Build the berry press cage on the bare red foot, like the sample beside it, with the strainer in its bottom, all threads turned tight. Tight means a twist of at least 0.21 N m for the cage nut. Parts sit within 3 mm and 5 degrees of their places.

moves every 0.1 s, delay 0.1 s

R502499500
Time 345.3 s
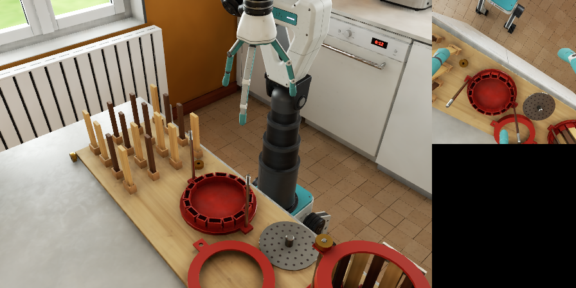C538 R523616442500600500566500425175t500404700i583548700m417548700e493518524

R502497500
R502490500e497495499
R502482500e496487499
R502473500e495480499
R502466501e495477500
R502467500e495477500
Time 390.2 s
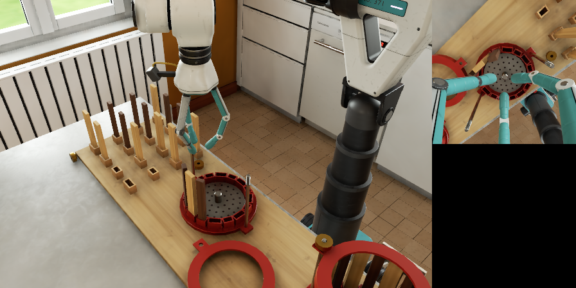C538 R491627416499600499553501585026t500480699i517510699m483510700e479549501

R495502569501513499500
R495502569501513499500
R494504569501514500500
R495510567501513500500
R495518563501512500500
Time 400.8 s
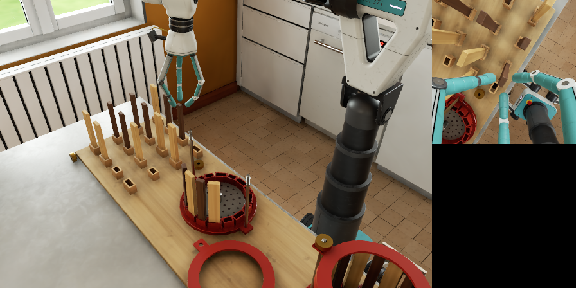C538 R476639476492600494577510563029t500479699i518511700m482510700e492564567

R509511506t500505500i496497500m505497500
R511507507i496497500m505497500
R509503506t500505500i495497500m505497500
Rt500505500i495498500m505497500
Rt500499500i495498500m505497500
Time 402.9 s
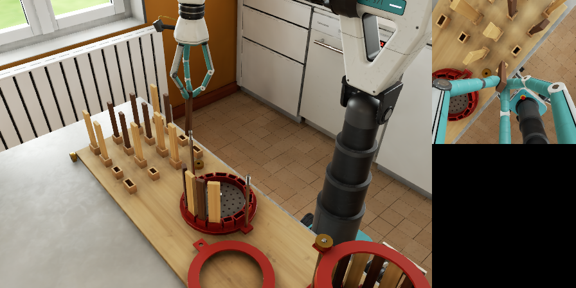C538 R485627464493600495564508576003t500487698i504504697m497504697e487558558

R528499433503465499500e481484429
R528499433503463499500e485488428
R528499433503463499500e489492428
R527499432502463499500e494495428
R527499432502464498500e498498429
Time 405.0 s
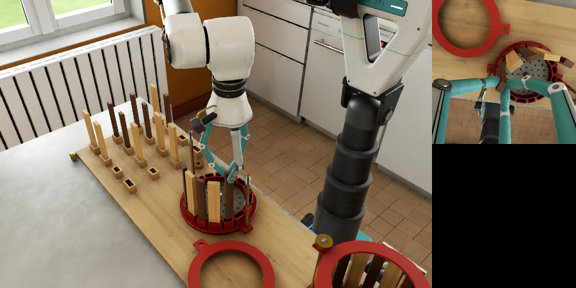C538 R507634396500600500469500595003t500487698i504504697m497504697e483553481

R501503499
R501502500
R502503500
R502504500
R502506500
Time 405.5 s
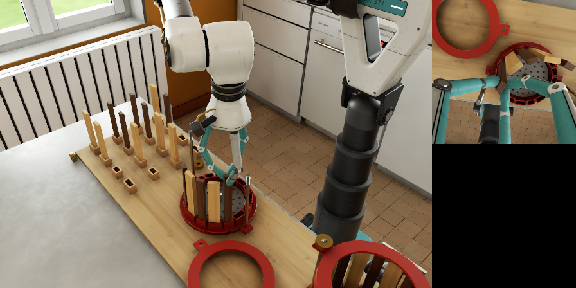C538 R507636396499600500469499595003t500487698i504504697m497504697e483554480

R502506500
R501506500
R501506500
R501507500
R502507500
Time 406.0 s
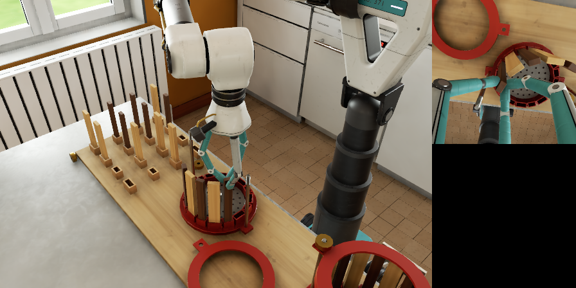C538 R506638396499600500469499595003t500487698i504504697m497504697e483555480

hold
hold
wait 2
Rt500516494i484489492m517489491
R501498499t500501500i498499500m502499500
Rt500499500i501500500m499500500
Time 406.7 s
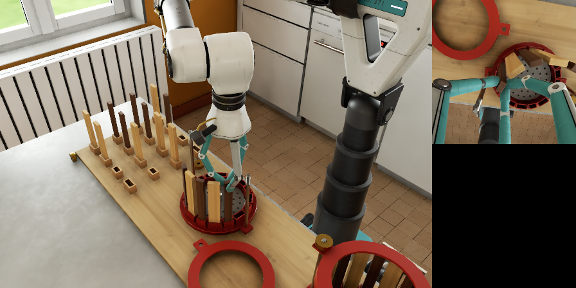C538 R507640396499600500469499595004t500486698i504504697m496504698e483556480

Rt500499500i501501500m499501500
Rt500499499i501501499m499501499
Rt500498499i502501499m498501499
R502497500t500495500i507503501m492504501
R502493500t500494501i509503502m491504502
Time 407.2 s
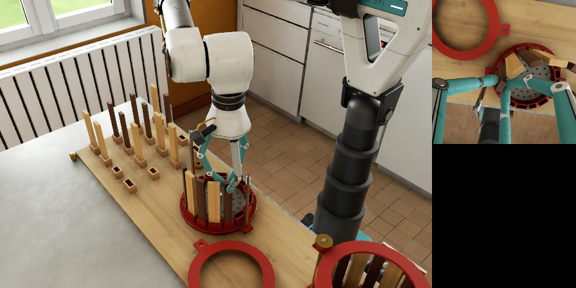C538 R506640396499600500469499595013t500482698i508507697m492507697e483556480

R502483500t500497501i508503502m492503502
R501472502500501500500t500501501i505502501
R496465509500503500500
R490465519500506500500m499500500e496482522
R481475533500513500500i501500501m499500500e491486538
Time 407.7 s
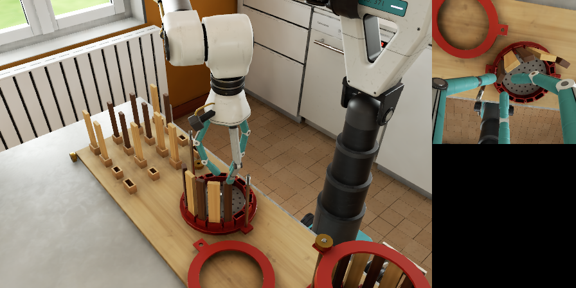C538 R506631397499600500471500596025t500480699i516510699m484510699e483553481

R473487545500520500500
R467496554500528500500
R464500558500533500500
R464501559500537500500
R465502560501540500500
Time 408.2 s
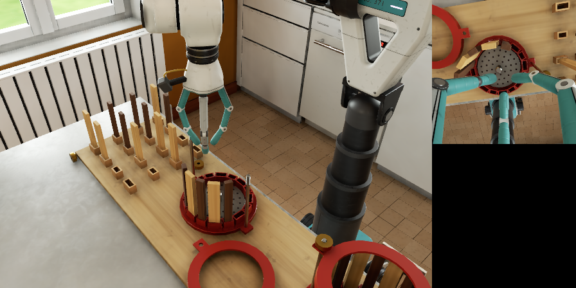C538 R493627416499600500504500600026t500480699i517510700m483510699e479550501

R465503559501541500500e499503562
R465504559501540500500
R466510556500538500500
R469518553500536500500
R475523542500531500500
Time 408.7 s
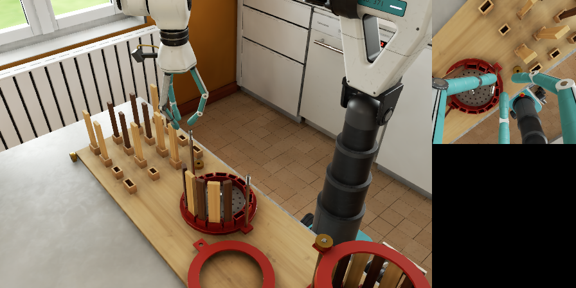C538 R479630440500600500556500583026t500480699i517510700m483510699e478552527

R482523531501526500500
R491516517501517500500
hold
hold
hold
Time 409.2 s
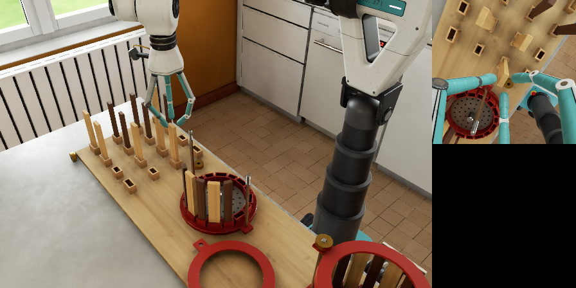C538 R473637451500600500578500563026t500480699i517510700m483510699e480557538

hold
R501505500500499501500
R501510500500498501500
R501514500
R502514500500498500500t500503500i497498500m502499500
R502510500t500505500i495497500m504498500
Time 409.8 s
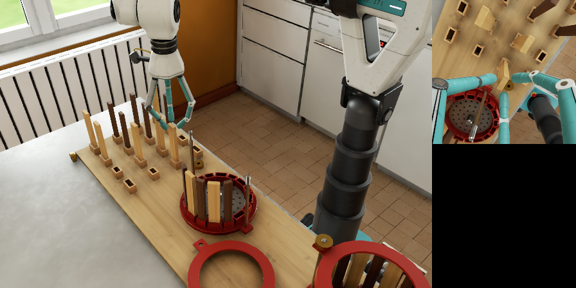C538 R472640451500600500577500564026t500480699i517510700m483510699e480558538

R502506500t500505500i495497500
Rt500505500i495497500m504498500
Rt500505500i495497500m504498500
Rt500501500i499499500m504497500
Rt500499500m504497500
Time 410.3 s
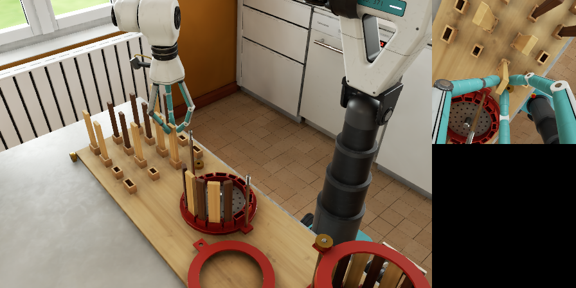C538 R472643451500600500576500565014t500487700i511507700m488508700e479559538

Rt500507497i492494496m506495497
Rt500519493i478487490m519488491
Rt500529488i467481483m530482483
R501497500t500531486i471479483m529480482
R501485500t500530487i474479484m528480483e502492504
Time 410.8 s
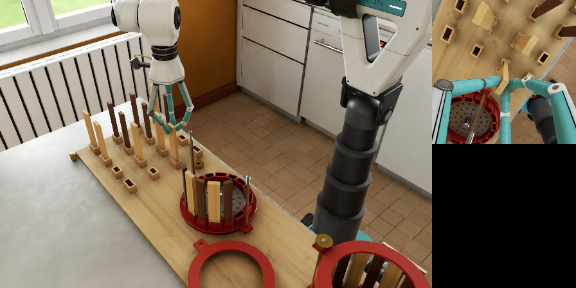C538 R472643451500600500576500565004t500488699i503505698m495505698e479559538

R502471499i474478484m528479483e502489502
R507459496500502500500t500528488m527479483e503484502
R515455492500505500500i475477484
R528465484500514500500t500529488i471479482m529481483
R541478476500525500500
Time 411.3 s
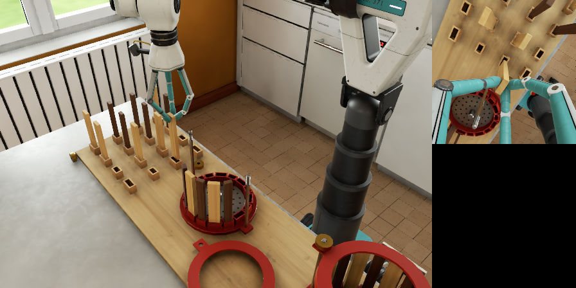C538 R475631449500600500578500562003t500489698i503505697m496505697e480553537

R550491469500537500500
R553497465500546500500
R550499461500553500500e498485456
R546499456500557500500
R541499451500559500500
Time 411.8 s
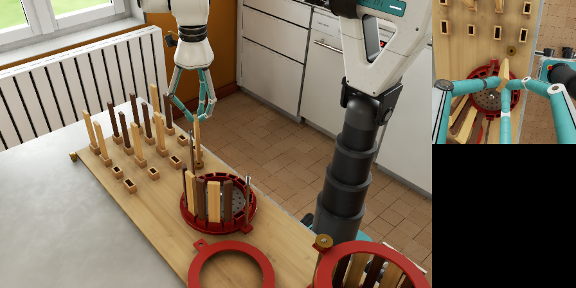C538 R491628438499600500598500518003t500489698i502506697m496506697e479548525

R537500448500558500500
R534500446500555500500
R533500445500550500500e511490442
R531504445499541500500e514492443
R530509446499531500500
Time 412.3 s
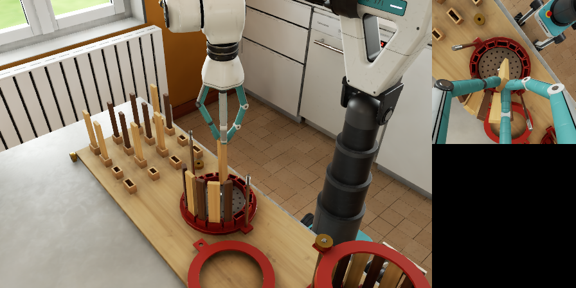C538 R506628417500600502582501443003t500489698i502506697m496506697e481542500

R524514453499519500500
R518517463
R510513477
hold
hold
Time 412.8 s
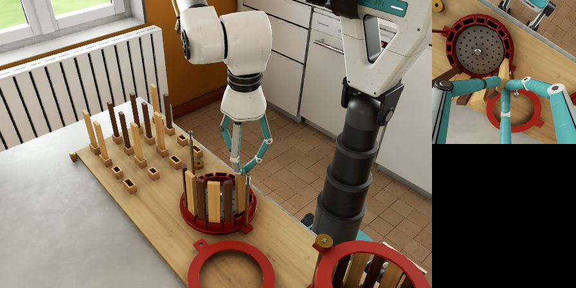C538 R514633399500600501563501423003t500489698i502506697m496506697e486543480

hold
hold
R501498500498499502500
R500496500497497503500
hold
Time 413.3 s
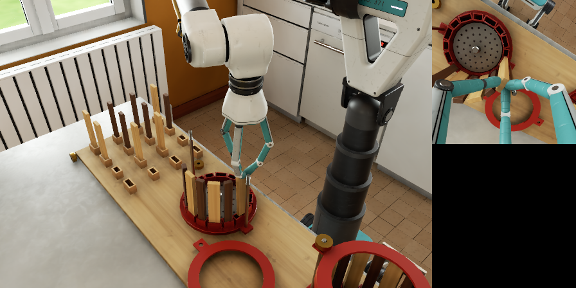C538 R515633398500600500563500423003t500489698i502506697m496506697e486543480

R500497501498498502500
hold
hold
R502498500
hold
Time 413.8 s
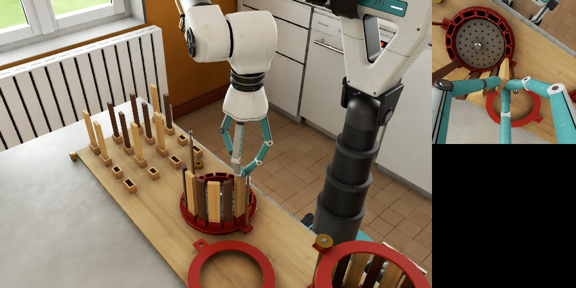C538 R514633398497600498565500424003t500489698i502506697m496506697e486542481

hold
R502498499501500501500
R502499498502500501500
R502500498
R502502499
hold
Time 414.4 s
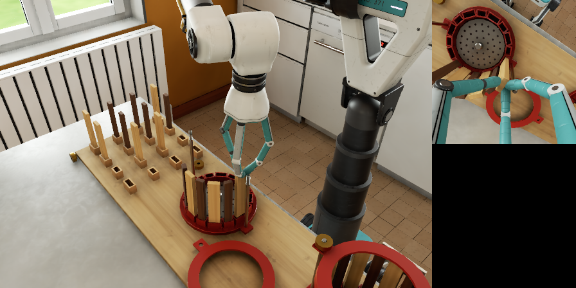C538 R514633397497600499565502424003t500489698i502506697m496506697e487542479

R501503501
R502505500
R502506500
R502507500
R502506500
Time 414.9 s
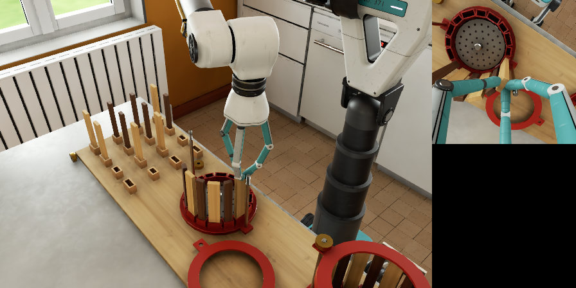C538 R514635397497600499565502424003t500489698i502506697m496506697e487543479

R502507500
R502506500
R502506500
R501504500
hold
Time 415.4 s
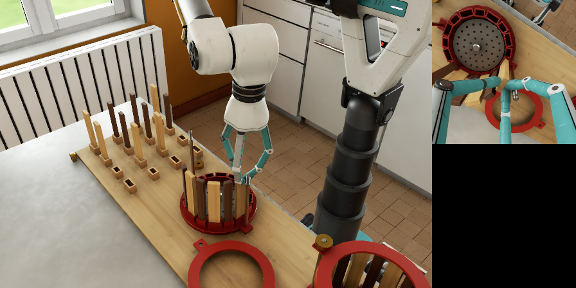C538 R514638398497600499565502424003t500489698i502506697m496506697e486544479

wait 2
Rt500523490i477483486m523484487
Rt500509497i491493496m509494496
R502498500t500499500i501500500m499500500
Rt500499500i501501500m499501500
Rt500499500i501501500m499501500
Rt500499500i501501500m499501500
R502497499t500495500i505502500m495502500
R501493499t500493500i510503501m493502501
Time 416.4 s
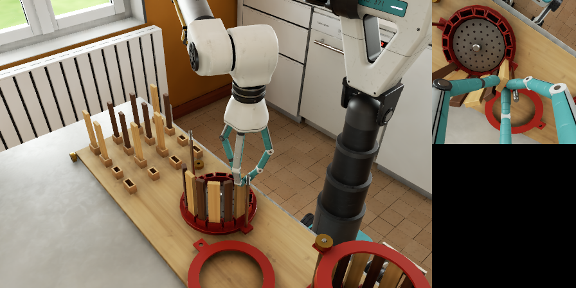C538 R514638398497600499565502424010t500486699i505508698m493508698e486544479

R501483500i510502501m492502501
R500472502500499500500t500498500i507501501
R496468510500497500500t500500501i504500501m496501501
R491470522500494500500
R482480537500489501500i502500500
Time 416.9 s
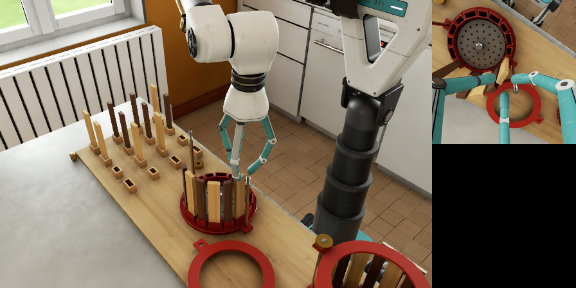C538 R514631398497600499566502425026t500479699i516510699m484510699e487541481

R474490550500484501500m499500500
R469497559501479501500
R467500563501476501500e486507571
R467501564501473501500
R468501564501471502500
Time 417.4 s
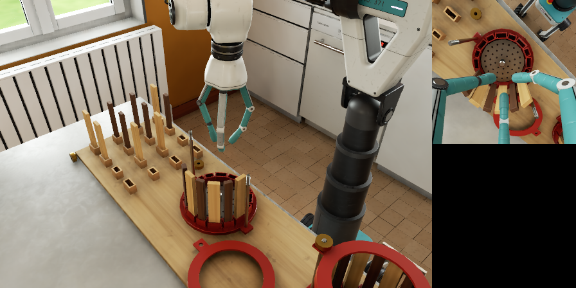C538 R503627418496600498581502442028t500479700i518510699m482510699e481541503

R468501563501469502500
R468501563502467502500
R468501563502466502500
R468501563502466503500e512521573
R467501563502466503500e517520572
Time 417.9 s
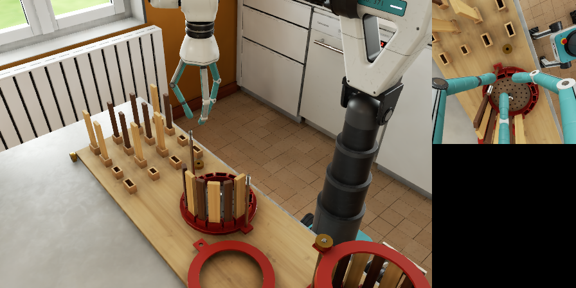C538 R488627446495600496599505487028t500479700i518510699m482510699e481549539

R468501563502467503500e521522570
R467501563502468502500e525524568
R468502563502470502500
R469509561502472502500
R471517557502474502500
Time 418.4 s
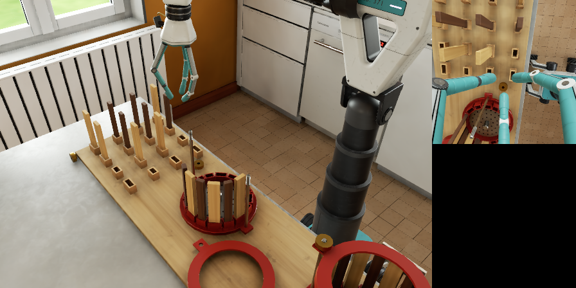C538 R475628470493600495596508527028t500479700i518510699m482510699e489556561

R477522546502477502500
R483523534501481502500
R491517519501488502500
hold
hold
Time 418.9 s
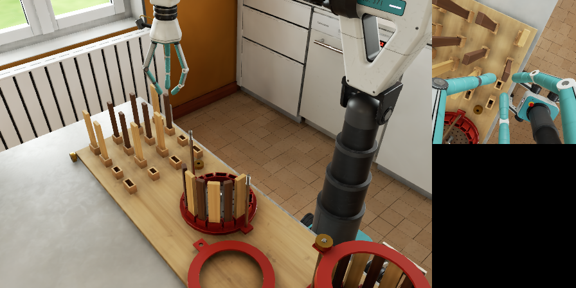C538 R466636488493600494583509555028t500479700i518510699m482510699e498566576

hold
hold
hold
R501504500500494500500
R502509501500489500500
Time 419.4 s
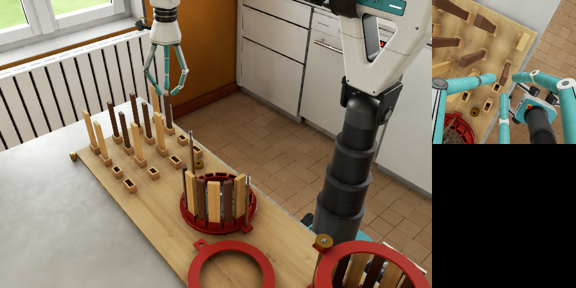C538 R465637488492600495582509556028t500479700i518510699m482510699e498566576

R503514503500489500500
R506514505t500504500i498499500m502499500
R509510507t500506500i496498500m504497500
R511506507t500506500
R509502506t500506500i496498500m504498500
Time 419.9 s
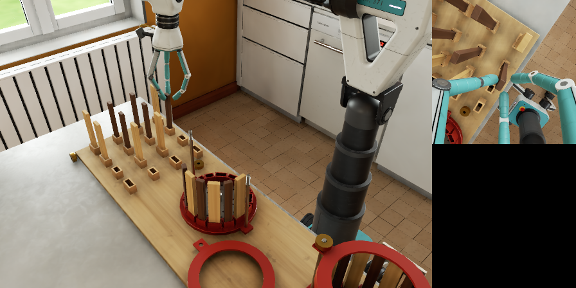C538 R467642490493600494576509565021t500484700i515509699m485509699e500568578

Rt500506500i496498500m504498500
Rt500501499i496498500m504498500
Ri496498500m504498500
Ri496498500m504498500
Rt500508498i496498498m504498498
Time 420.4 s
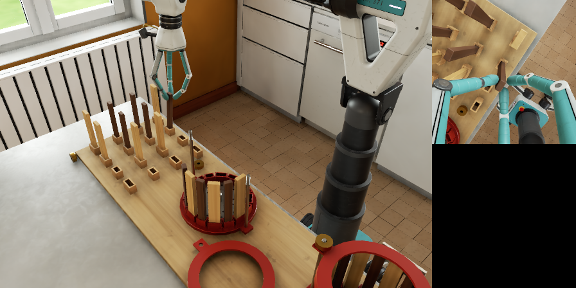C538 R468643491493600494576510565012t500484700i510506699m491505699e501569580

Rt500518494i486492493m514492493
Rt500528489i475485486m526485486
R502499499t500533486i470481483m530481482
R502496499t500532486i471482483
R502485500m529482482
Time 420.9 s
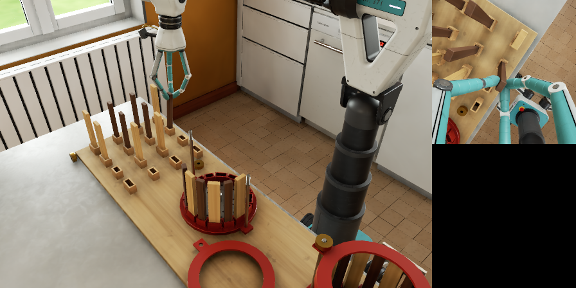C538 R468643491493600494576510565003t500487699i504504697m496504697e501569580

R504472501
R507457497
R512455491500497500500
R518464475501489500500
R525477460502479501500e480478472
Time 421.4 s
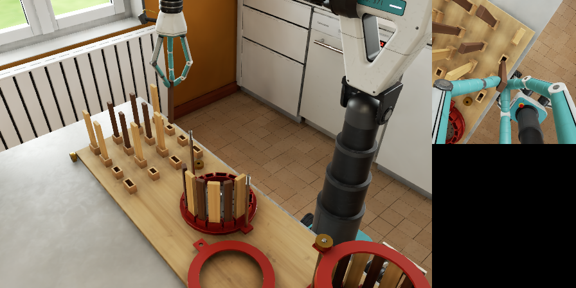C538 R470631490493600494575510566003t500488698i503505697m496505697e501567579

R531489447503469501500
R535495440504462501500
R536498438504456500500
R537499437504452500500
R536499437504448500500e476478437
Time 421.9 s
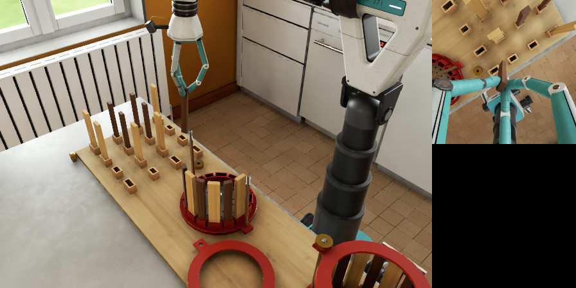C538 R482627468494600496536506593003t500488698i503505697m496505697e489557562

R536499437504446500500
R536499436503445500500
R537499437503446499500
R537500437502447499500
R537500437502450498500e495495429
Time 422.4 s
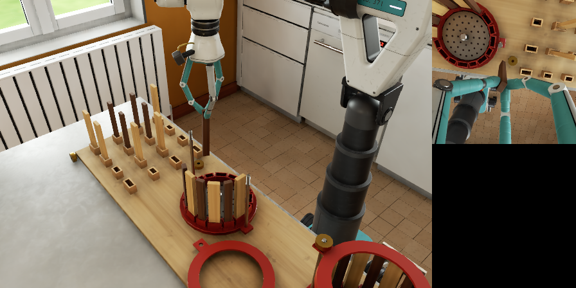C538 R497627440497600499455500589003t500488698i503505697m496505697e479548526

R537499437501454498500e499496431
R537500437501458498500e503498431
R537504439500466499500e507502432
R537510443500474499500e509506437
R532514453
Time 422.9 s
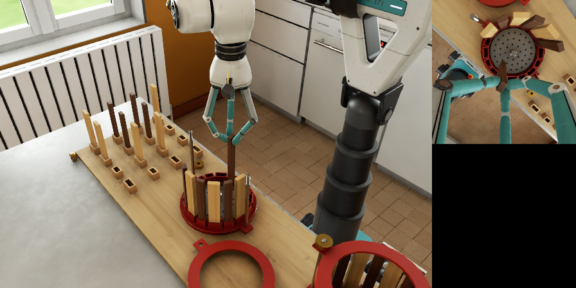C538 R510628417500600500416500554003t500488698i503505697m496505697e479546502

R526516466499492500500
R516512481
R509506492
hold
hold
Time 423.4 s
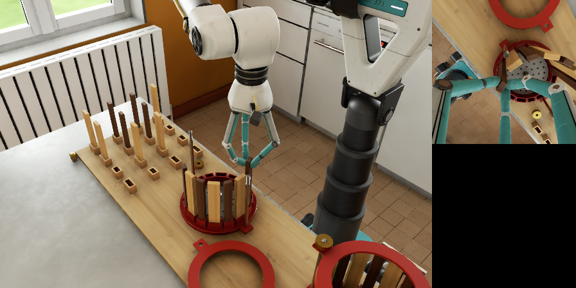C538 R518633405500600500411500546003t500488698i503505697m496505697e482549486

hold
hold
R501500498
R501501497501500501500
R500502496
R501503497
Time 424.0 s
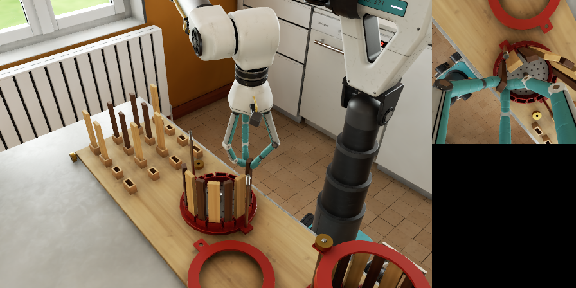C538 R517634405500600500411500546003t500488698i503505697m496505697e483549485

R501503498
R501503499
R501503500
R502504500
R502505500
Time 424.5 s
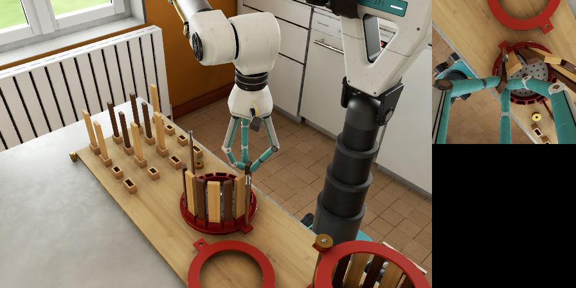C538 R517635404499600501411499545003t500488698i503505697m496505697e483550484

R502506500
R502507500
R502507500
R501507500
R501506500
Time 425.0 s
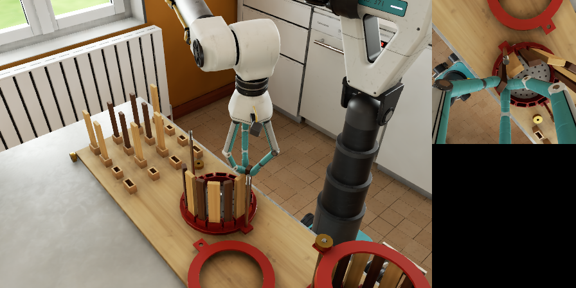C538 R517638404499600501411499545003t500488698i503505697m496505697e483551484

R501504500
R502502500
hold
hold
hold
Rt500524490i477484487m524484486
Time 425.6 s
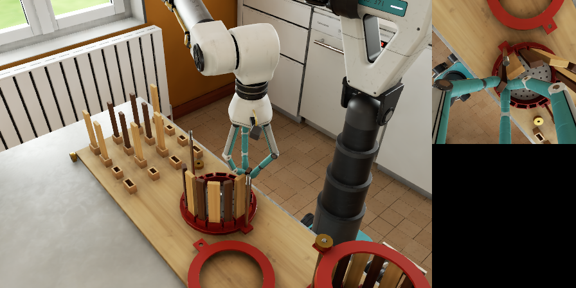C538 R517640404499600501411499545003t500488698i503505697m496505697e482552484

R501498500t500509497i491494496m509494496
Rt500499500i500501500m499500500
Rt500499500i501501500m499501500
Rt500499500i501500500m499501500
Rt500499500i502500500m499500500
R502497500t500495500i505502500m495502500
R502494500t500494500i508503501m492503501
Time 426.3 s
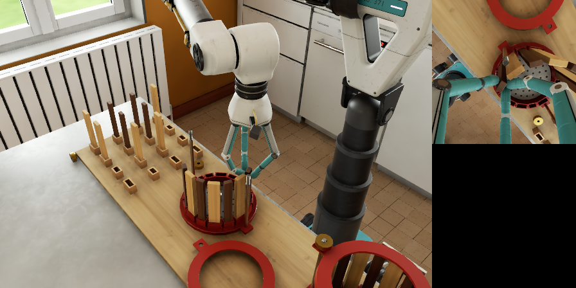C538 R517640404499600501411499545010t500484699i506507697m493506698e482552484

R502484500i509503502m492503501
R501473501t500500501m494502502
R496465506500502500500i504501501
R489464513500506500500t500501500
R477474525500514500500m499500500e494487534
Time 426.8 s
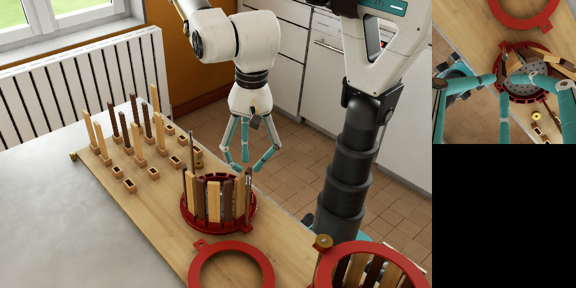C538 R517631405499600500411499547026t500480700i516510699m484510700e482548487

R467485536500523500500
R460495543500531500500
R458499547500538500500
R457501548500543500500
R456501548500547500500e497502558
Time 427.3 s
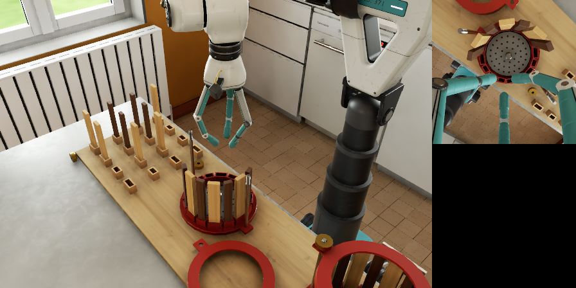C538 R504627418500600500430500572026t500480699i517510699m483510700e479546503

R456501548500550500500
R456501547501552500500
R457501547501553500500
R457502547501553501500
R456501547500552501500
